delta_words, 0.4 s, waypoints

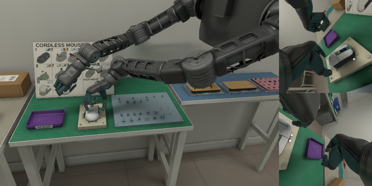R -332 476 795, -52 84 13, -31 -5 -95, 4, tips 17 33 106, 18 61 108, 6 44 74, -10 40 66. L -177 519 746, -4 95 -30, 97 11 23, 36, tips 15 -10 125, 15 -79 125, 7 -43 74, -10 -40 66. Base. Camera 587, 2 50 87, 100 -5 0

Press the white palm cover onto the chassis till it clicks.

R right 0 close 1t500499500i500500500m500500500r500500500 L left 7 up 2 away 1 tipaway 7 tipright 1 close 9t500494500i500508500m500500500r500500500 B500500500
